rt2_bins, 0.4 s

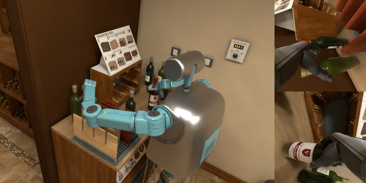R 466 -347 161, 19 -57 -80, 95 31 0, 67, tips 15 4 126, 21 87 125, 4 86 125. L 698 175 231, 53 29 -80, -47 88 0, 95, tips 15 8 124, 21 -102 125, 4 -102 125. Base. Camera -341 880 1053, 53 -67 -52, -74 -67 10

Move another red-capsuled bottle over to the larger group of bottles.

0 144 113 155 128 128 121 116 128 128 128 128 128 128 128 128 128 128 128 128 128 128 128 2 128 128 128 128 128 128 128 128 128 128 128 128
